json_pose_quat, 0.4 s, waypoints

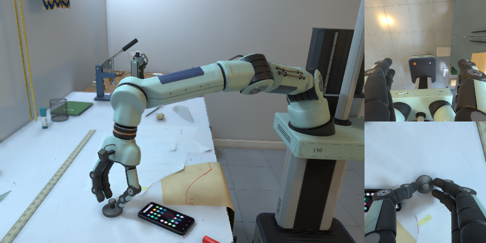R 516 -867 46, 12 -17 -98, -50 -86 9, 33, tips 0 -28 176, 15 27 178, -15 27 178. L 527 -73 295, 0 0 -100, 0 -100 0, 152, tips 0 92 177, 15 -91 178, -15 -91 178. Camera 1205 -692 526, -94 0 -35, -1 100 4
{"right": {"position": [0.516, -0.867, 0.046], "rotation": [0.068, 0.962, -0.252, 0.080], "gripper": 0.033, "thumb": [0.000, -0.028, 0.176], "index": [0.015, 0.027, 0.178], "middle": [-0.015, 0.027, 0.178]}, "left": {"position": [0.527, -0.073, 0.295], "rotation": [0.000, 1.000, 0.000, 0.000], "gripper": 0.152, "thumb": [0.000, 0.092, 0.177], "index": [0.015, -0.091, 0.178], "middle": [-0.015, -0.091, 0.178]}}

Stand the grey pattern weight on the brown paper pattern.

{"right": {"position": [0.516, -0.869, 0.037], "rotation": [0.069, 0.962, -0.252, 0.081], "gripper": 0.036, "thumb": [0.000, -0.030, 0.177], "index": [0.015, 0.028, 0.178], "middle": [-0.015, 0.028, 0.178]}}
